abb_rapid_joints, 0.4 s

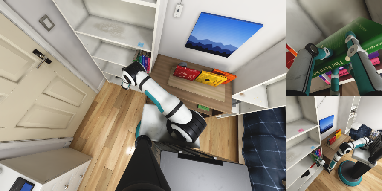R joints -53 79 82 65 -76 72, 620 381 82, 98 -16 -11, -15 -99 2, 25, tips 0 -18 145, 52 -20 158, 10 19 146, -11 19 146, -52 -21 154. Torso joints 745. Base. Camera -2 199 904, 36 5 -93, 16 -99 0
MoveAbsJ [-53.2,78.9,82.3,65.2,-75.6,71.7], vmax, fine, tool0;
g_MoveTo 25.3;
Set_thumb [0.0,-18.3,144.7];
Set_index [51.8,-20.2,157.5];
Set_middle [10.0,19.5,145.7];
Set_ring [-10.9,18.9,146.2];
Set_little [-52.5,-21.2,153.6];
Set_torso [744.8];
Set_base [0.0,0.0,0.0];

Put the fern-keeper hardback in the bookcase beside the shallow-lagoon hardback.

MoveAbsJ [-49.9,84.5,71.9,65.6,-76.0,67.3], vmax, fine, tool0;
g_MoveTo 9.8;
Set_thumb [0.0,6.3,127.5];
Set_index [54.2,-11.6,157.5];
Set_middle [0.7,-3.6,131.3];
Set_ring [-0.1,-5.5,130.5];
Set_little [-50.7,-12.1,153.7];
Set_base [0.0,-0.1,0.0];
